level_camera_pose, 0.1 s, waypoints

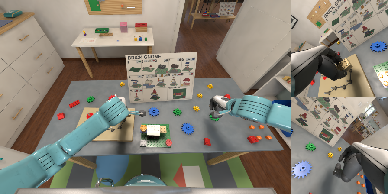R 321 487 291, 0 100 0, 15 0 99, 3, tips 18 34 106, 18 60 107, 6 44 74. L -105 489 286, 0 100 1, 26 1 -96, 26, tips 16 -26 124, 24 -68 126, 6 -68 125. Base. Head 0 52. Camera 630, 0 78 62, 100 0 0
R580622323500600500515500599003t500500500i500500500m500500500 L474622322500600501526501404026t500500500i500500500m500500500 B500500500 E500500

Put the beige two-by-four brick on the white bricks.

R580622323500600500515500599002 L500620312500600500504500400011t501483495i499509498m500509497 E498501
